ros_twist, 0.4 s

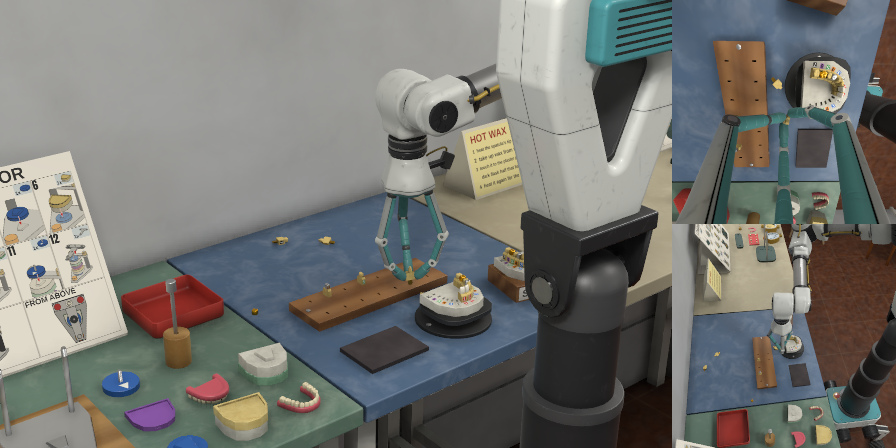R 448 -104 74, -1 -3 -100, -88 47 0, 7, tips 0 -3 198, 12 6 199, -11 6 199. Base. Camera -753 878 869, 74 -52 -42, -58 -82 -1

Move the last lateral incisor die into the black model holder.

twist: {linear: {x: -0.078, y: -0.022, z: 0.024}, angular: {x: 0.01, y: 0.08, z: 1.46}}
gripper: {position: 0.000}
thumb: {thumb_x: 0.000, thumb_y: 0.000, thumb_z: 0.000}
index: {index_x: -0.003, index_y: -0.002, index_z: -0.003}
middle: {middle_x: 0.000, middle_y: 0.000, middle_z: 0.000}
cmd_vel: {linear: {x: 0.000, y: 0.000}, angular: {z: 0.000}}
